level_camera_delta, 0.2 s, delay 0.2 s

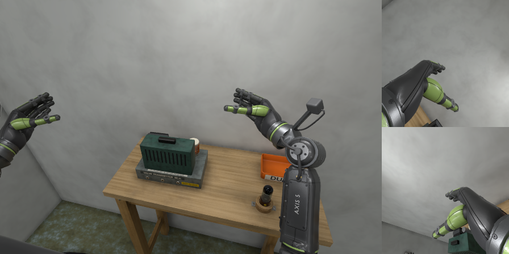R 112 273 511, -89 -17 42, 41 7 91, 96, tips 15 -12 123, 21 106 124, 4 106 125, -13 107 122, -28 104 102. L -411 281 515, 80 -17 58, 60 16 -78, 96, tips 15 12 123, 21 -106 124, 4 -106 125, -13 -107 122, -28 -104 102. Base. Camera 1443, -2 58 82, 100 3 0

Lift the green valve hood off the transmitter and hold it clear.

R501503506500500500500t500500500 L501502506500500500500 B500500500
